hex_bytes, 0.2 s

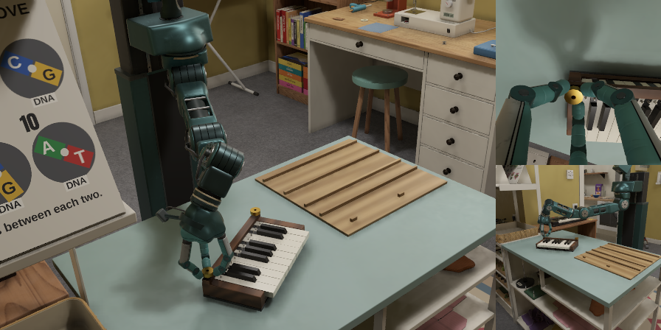R -133 768 980, 0 100 0, 76 0 65, 20, tips 0 -22 152, 11 6 152, -18 10 152. Base. Camera 836, -3 47 88, 100 6 0

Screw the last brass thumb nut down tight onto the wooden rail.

7D67D97E47FE8047E5E3A8007B182083B82781E7B4826820800800800
